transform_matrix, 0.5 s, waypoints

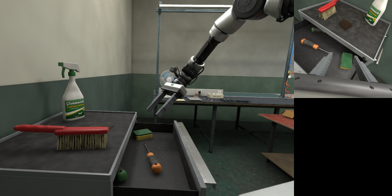R 589 346 130, -12 72 -68, 98 20 3, 73. Camera -71 586 313, 94 -29 -17, -29 -96 2
matrix: -0.157 0.980 -0.123 0.589 0.667 0.197 0.719 0.346 0.729 0.031 -0.684 0.130; gripper: 0.073

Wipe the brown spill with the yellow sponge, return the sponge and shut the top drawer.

matrix: -0.128 0.986 -0.111 0.613 0.744 0.169 0.646 0.355 0.655 0.000 -0.755 0.094
